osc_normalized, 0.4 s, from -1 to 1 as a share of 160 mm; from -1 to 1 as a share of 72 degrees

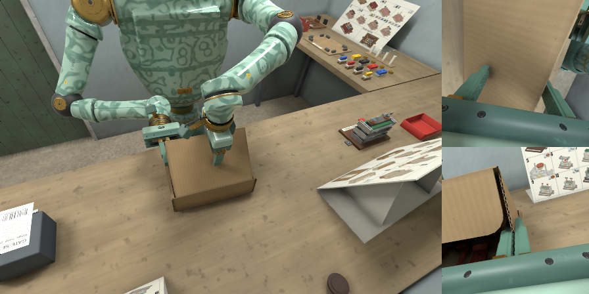R 493 -117 107, 99 1 -14, 1 -100 1, 2. L 514 8 148, -19 -1 -98, -98 0 19, 80. Base. Camera 916 -123 624, -62 24 -74, 30 95 6

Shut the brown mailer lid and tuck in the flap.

[-0.121, 0.001, 0.018, -0.002, 0.000, -0.001, 0.84, 0.003, 0.004, -0.009, 0.000, 0.000, 0.000, -0.45, 0.000, 0.000, 0.000]
